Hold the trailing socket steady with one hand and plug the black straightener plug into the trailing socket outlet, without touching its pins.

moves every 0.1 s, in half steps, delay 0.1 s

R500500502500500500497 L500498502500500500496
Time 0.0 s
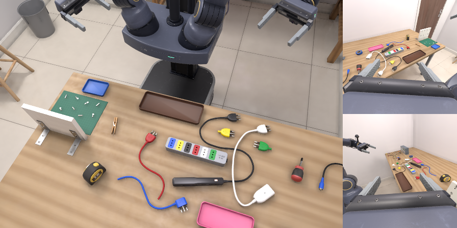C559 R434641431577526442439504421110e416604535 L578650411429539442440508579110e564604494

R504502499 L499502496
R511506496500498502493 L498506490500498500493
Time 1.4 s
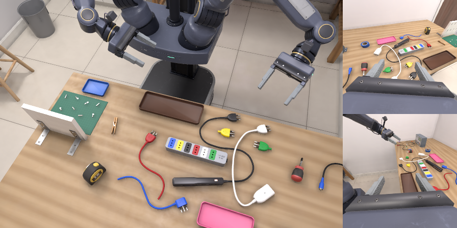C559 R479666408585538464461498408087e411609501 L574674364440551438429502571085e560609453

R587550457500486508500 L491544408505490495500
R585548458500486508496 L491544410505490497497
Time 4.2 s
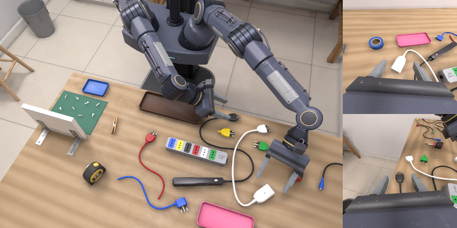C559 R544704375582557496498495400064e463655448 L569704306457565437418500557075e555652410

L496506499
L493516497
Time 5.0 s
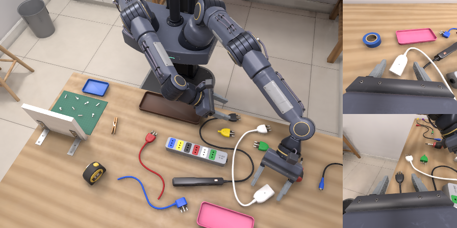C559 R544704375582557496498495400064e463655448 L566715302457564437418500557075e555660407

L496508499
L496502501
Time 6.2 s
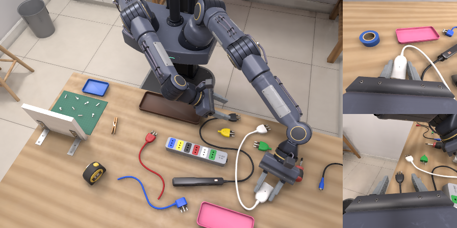C559 R544704375582557496498495400064e463655448 L565718301456564437418500557039e556663406

hold
hold
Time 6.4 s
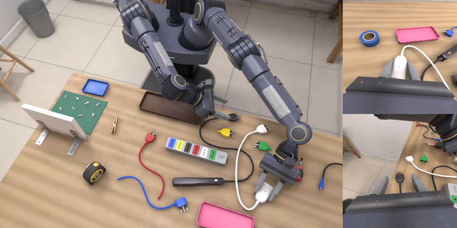C559 R544704375582557496498495400064e463655448 L565718300456564437418500557039e556663406

L501498506500496500500
L504496511500492500500
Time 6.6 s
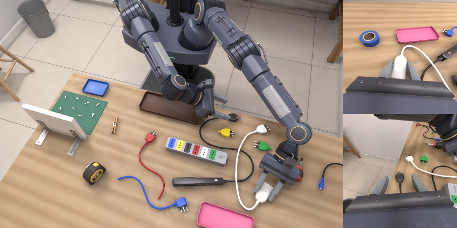C559 R544704375582557496498495400064e463655448 L565718300457564437418500557039e556663406

L509494523500486500500
L516492536500476500500e466436515
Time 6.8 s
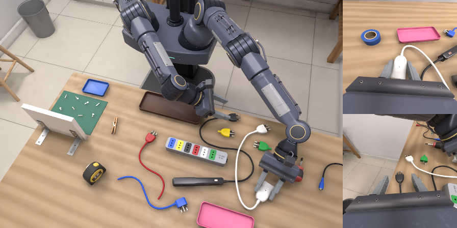C559 R544704375582557496498495400064e463655448 L566718302459564435415500553039e554660407

L522490544500470500500e462428522
L527492551500464498500
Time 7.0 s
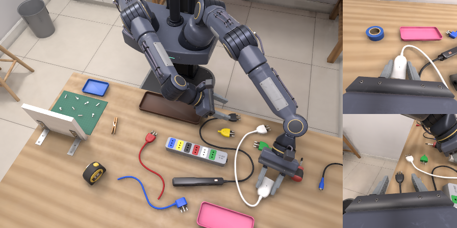C559 R544704375582557496498495400064e463655448 L568717306465564431411500545039e551653408

L528498553500464498500
L525502552500466500500
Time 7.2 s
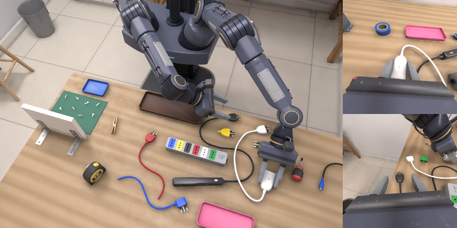C559 R544704375582557496498495400064e463655448 L571717311476564427405500532038e547644412

L519502541500472500500
L512502528502482500500
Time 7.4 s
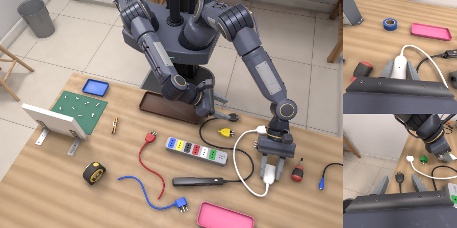C559 R544704375582557496498495400064e463655448 L574717316485564424402500520038e546638415

L505500515502492500526
L504500509500496500500
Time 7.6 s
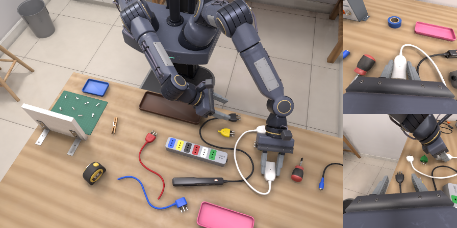C559 R544704375582557496498495400064e463655448 L575718319489564424401500515037e545635417

hold
hold
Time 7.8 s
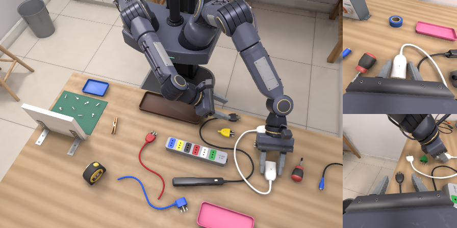C559 R544704375582557496498495400064e463655448 L575718319489564424401500514054e545635417

L498496500
hold
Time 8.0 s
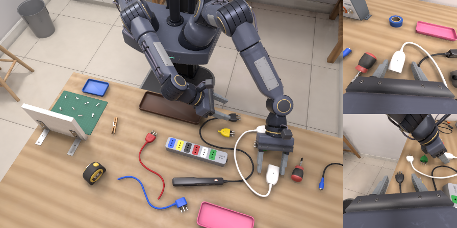C559 R544704375582557496498495400064e463655448 L575718319489564424401500514064e545635417

L498498502502502500500
L498498502505502497500
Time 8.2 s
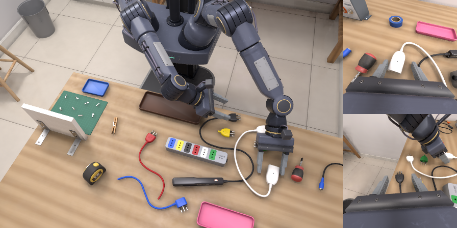C559 R544704375582557496498495400064e463655448 L575718319489564424401500514064e545635417

L498498502511506496500
L496496501517510492500
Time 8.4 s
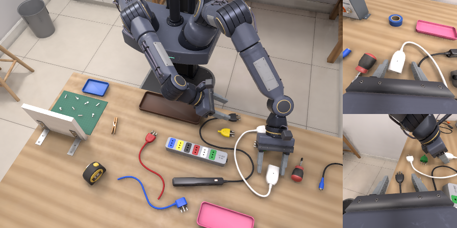C559 R544704375582557496498495400064e463655448 L575718319489567426401501515064e544635417

L496498501523512491500
L496498499527512490500
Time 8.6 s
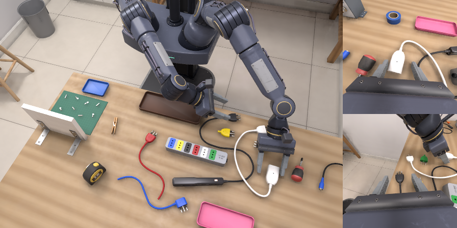C559 R544704375582557496498495400064e463655448 L574718319488572432402502520064e543636416

L498500500528512488500
L496498501528514488500
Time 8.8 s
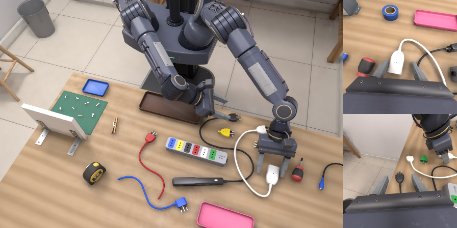C559 R544704375582557496498495400064e463655448 L574718318488579440403504524064e540639414

L496496503528514488500
L498496502528514488500
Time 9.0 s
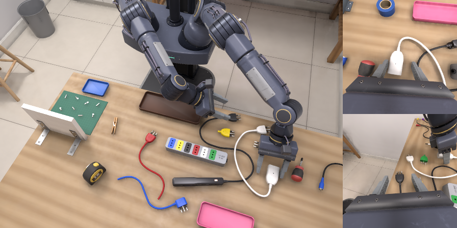C559 R544704375582557496498495400064e463655448 L574718318489586450405505530064e539643411

L498496502529512490500
L498496502527512490500
